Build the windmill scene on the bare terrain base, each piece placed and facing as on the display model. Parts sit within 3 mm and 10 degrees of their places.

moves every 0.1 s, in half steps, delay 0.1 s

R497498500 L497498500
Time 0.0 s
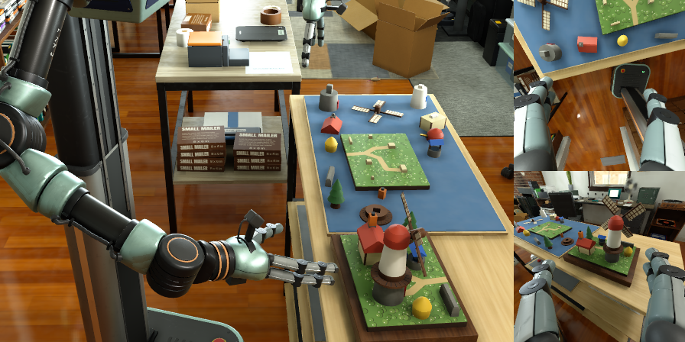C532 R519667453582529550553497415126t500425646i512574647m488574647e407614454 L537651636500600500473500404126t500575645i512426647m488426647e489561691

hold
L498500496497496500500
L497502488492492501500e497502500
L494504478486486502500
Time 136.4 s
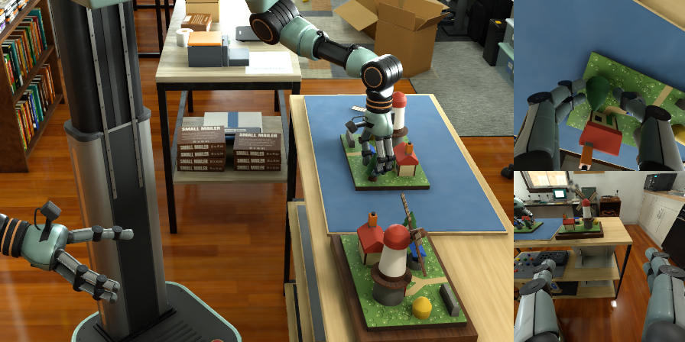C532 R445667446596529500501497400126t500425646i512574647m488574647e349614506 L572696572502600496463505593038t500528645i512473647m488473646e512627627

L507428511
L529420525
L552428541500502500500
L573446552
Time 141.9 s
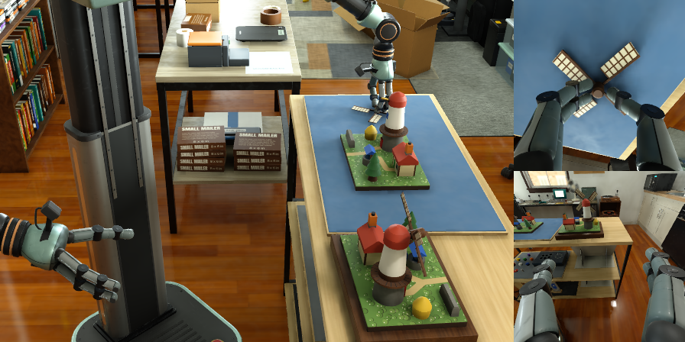C532 R445667447596529500501497400126t500425646i512574647m488574647e349614506 L591706668501600497471503596018t500519645i512484647m488482646e527601661

Lt500496500i500505500m500504500
Lt500496500i500505500m500504500
Lt500496500i500505500m500504500
Lt500501500i500500499m500504500
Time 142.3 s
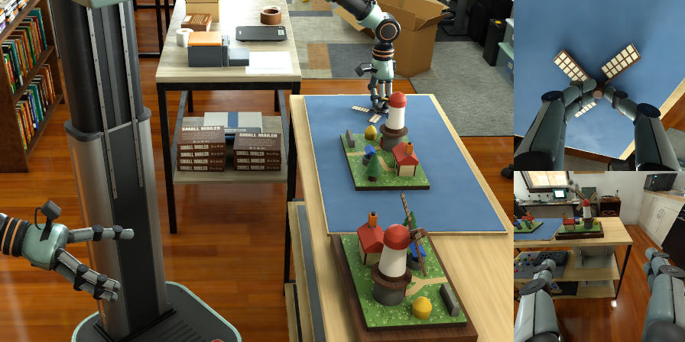C532 R445667447596529500501497400126t500425646i512574647m488574647e349614506 L591706668501600497471503596010t500515646i512488647m488487646e527601661

Li500499499m500504500
Lt500495498i500504498m500502499
Lt500489497i500508498m500504498
Lt500491497m500503498
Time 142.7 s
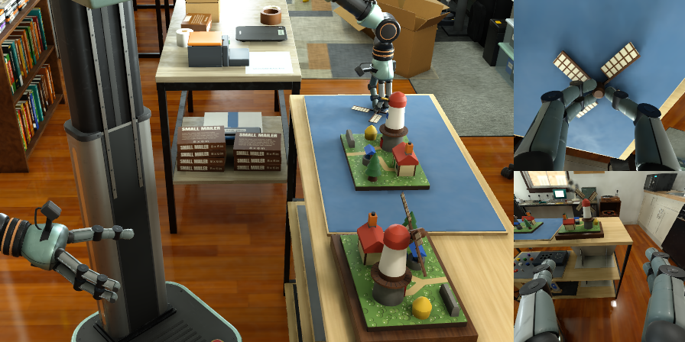C532 R445667447596529500501497400126t500425646i512574647m488574647e349614506 L591706668501600497471503596008t500514645i512489646m488488646e527601661

Lt500492497i500508498m500505498
L500492503t500492497i500508497m500506498
L503484510501500498500
L506464515502500497500
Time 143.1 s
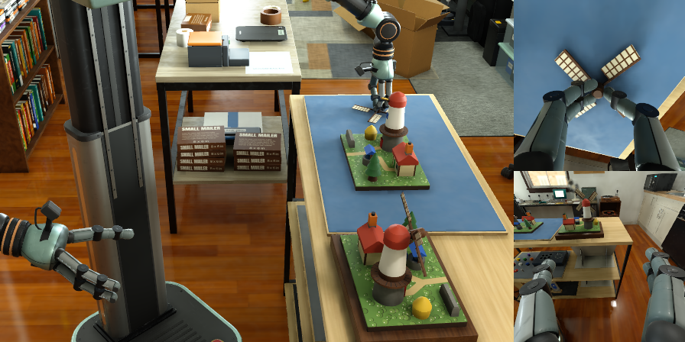C532 R445667447596529500501497400126t500425646i512574647m488574647e349614506 L592705669501600497471503596008t500514645i512489647m488488646e527600662

L506444518505504497500
L488442506509512502500
L460458486513522510500
L437478474517528514500
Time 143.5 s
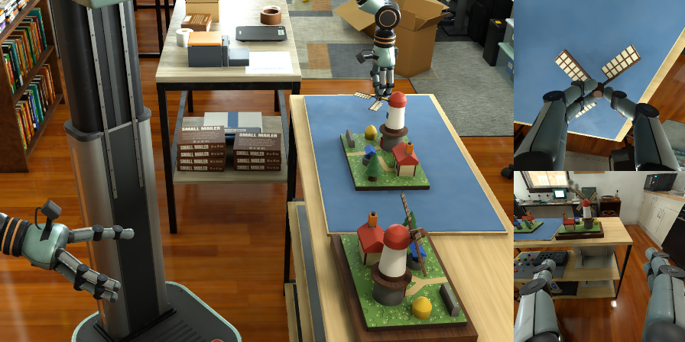C532 R445667447596529500501497400126t500425646i512574647m488574647e349614506 L588695669499600505482495598008t500514645i512489647m488488646e527587672

L431494474520530513500t500491497i500508497
L434500477521532512500t500490496i500509496m500507497
L445502480522532507500
L452500480522532502500
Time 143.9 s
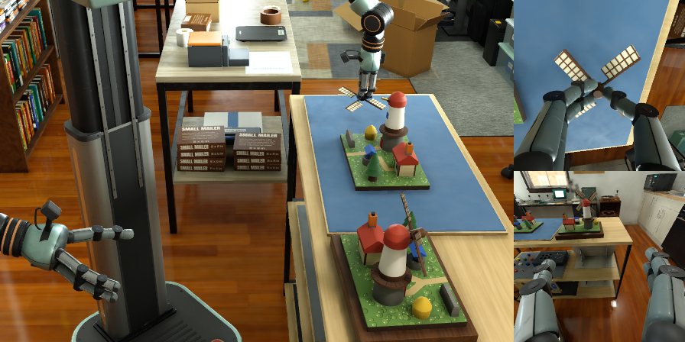C532 R445667447596529500501497400126t500425646i512574647m488574647e349614506 L576695665495598520502480598007t500514645i512490646m488489646e526582675

L462498480520532498500
L473494476519532492500
L481490472520532488500
L489488469516530482500
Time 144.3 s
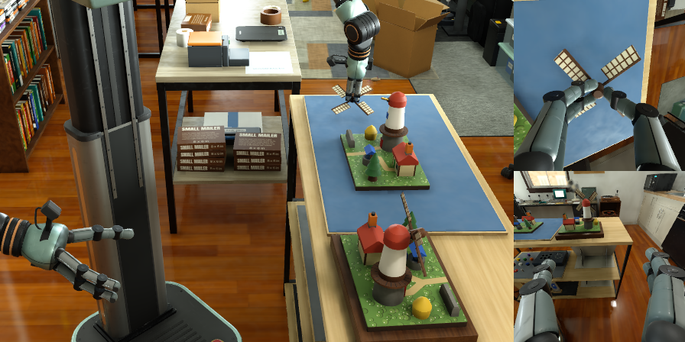C532 R445667447596529500501497400126t500425646i512574647m488574647e349614506 L571694660507594534523466591007t500514645i512490646m488489646e523583677

L494486465513530480500
L498484460510532477500
L502482458507532475500
L503480457505530474500
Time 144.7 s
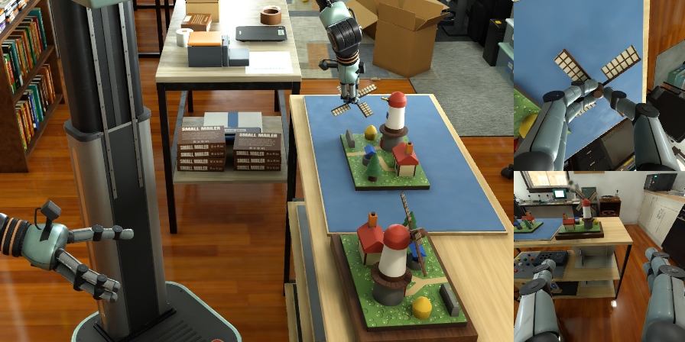C532 R445667447596529500501497400126t500425646i512574647m488574647e349614506 L571691652529588537536454581007t500514645i512490646m488489646e518586678

L503478454504528472500
L503476451504528472500
L503474451501528473500
L501474450502530471500
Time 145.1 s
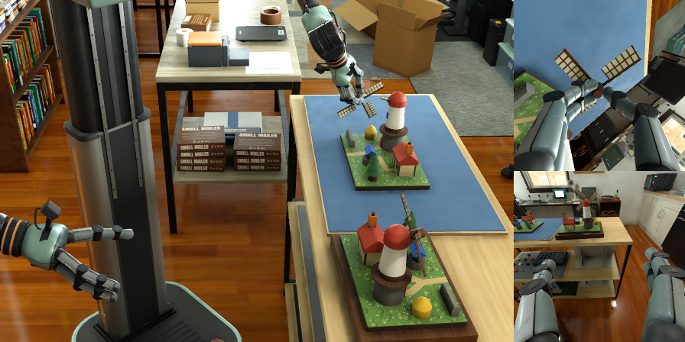C532 R445667447596529500501497400126t500425646i512574647m488574647e349614506 L572685641555578529542444571007t500514645i512490646m488489646e511591679

L497472452504530472500
L494472452507528472500t500489495i500510496
L492472455508528473500t500488495m500508497
L488474457511530473500
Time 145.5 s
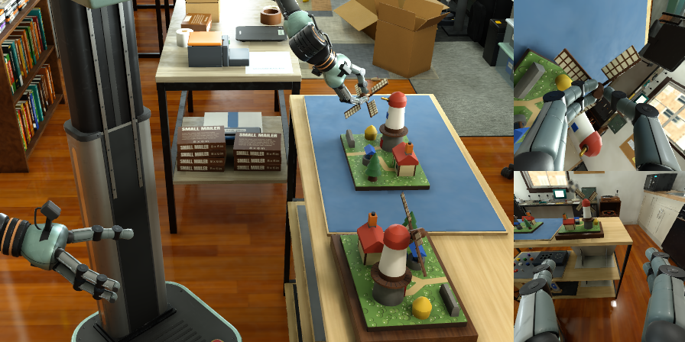C532 R445667447596529500501497400126t500425646i512574647m488574647e349614506 L572680632572567520544434561007t500513645i512490646m488488646e498599679

L484476462514530475500
L480478464518528476500
L477480464522526479500
L479482466523524480500
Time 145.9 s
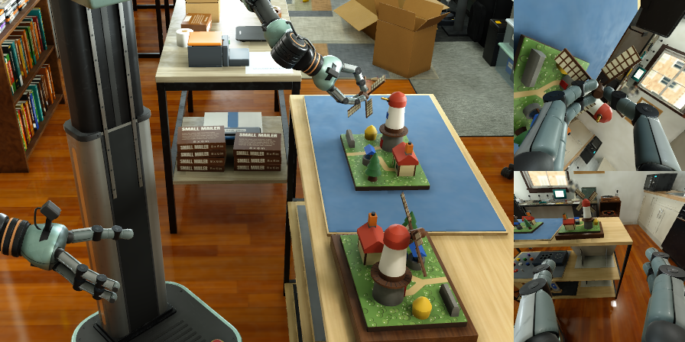C532 R444667447596529500501497400126t500425646i512574647m488574647e349614506 L568675623586550511542419540007t500513645i512490646m488488646e483606676

L480480464526524480500
L484480465528524481500
L490482464528522481500
L503486464529520482500
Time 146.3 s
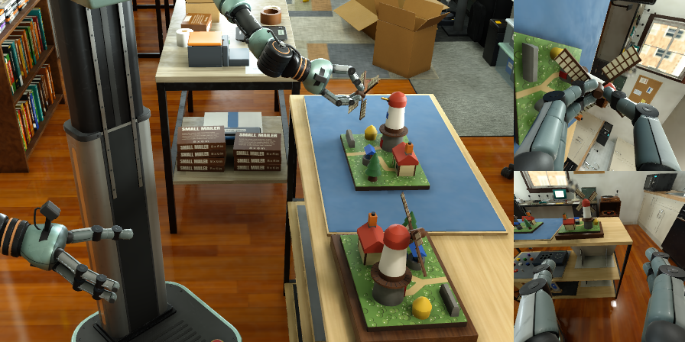C532 R444667447596529500501497400126t500425646i512574647m488574647e349614506 L565671616592538506536409519007t500513645i512490646m488488646e471611669

L521492463528518484500
L534496473521512489500
L537500488511506493500
L527502498505502497500
